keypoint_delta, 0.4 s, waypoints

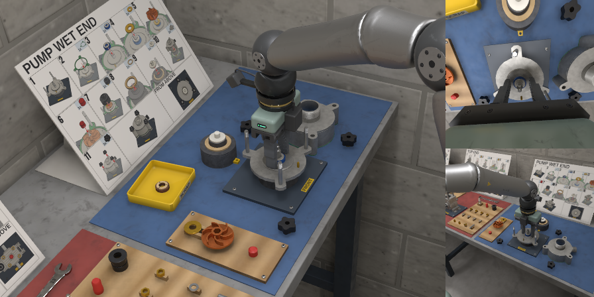R 44 788 954, 0 100 0, 50 0 86, 39. Camera 1714, -5 62 78, 100 8 0

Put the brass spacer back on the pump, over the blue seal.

R493465495498500496503500504
